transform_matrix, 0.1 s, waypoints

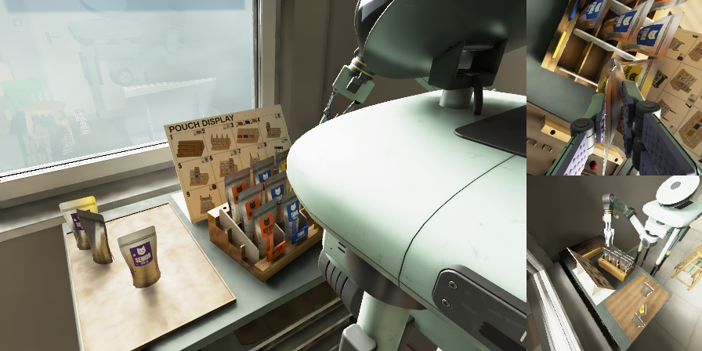R 557 -216 303, 26 35 -90, 71 56 42, 14. Base. Camera -16 352 585, 74 -48 -48, -54 -84 0
matrix: -0.657 0.709 0.257 0.557 0.746 0.564 0.353 -0.216 0.106 0.424 -0.900 0.303; gripper: 0.014
base: 0.000 0.000 0.000

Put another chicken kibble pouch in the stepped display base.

matrix: -0.574 0.794 0.203 0.561 0.811 0.514 0.280 -0.222 0.118 0.325 -0.938 0.285; gripper: 0.013
base: 0.001 0.000 0.000
